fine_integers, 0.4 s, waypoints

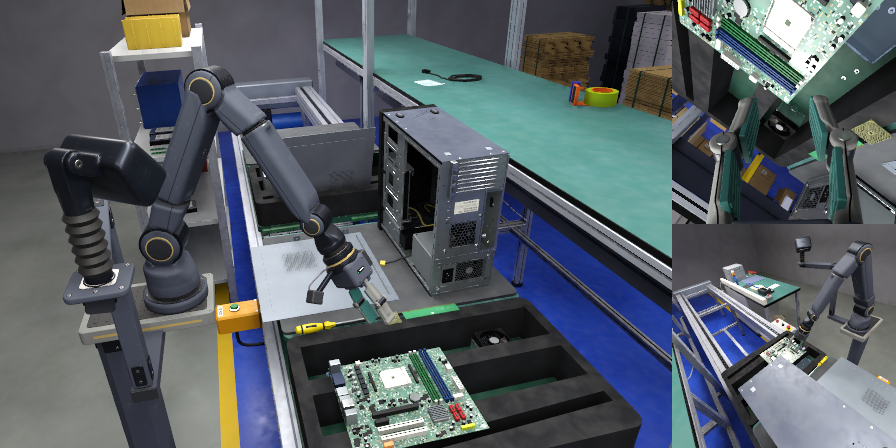R 502 -179 122, 45 -26 -85, -43 77 -46, 40. Camera 261 -956 742, 18 87 -46, 97 -22 -4
50160,-17917,12200,-7675,26050,-5570,4014

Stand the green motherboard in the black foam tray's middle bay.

50297,-15678,7953,-4677,25542,-8541,4013
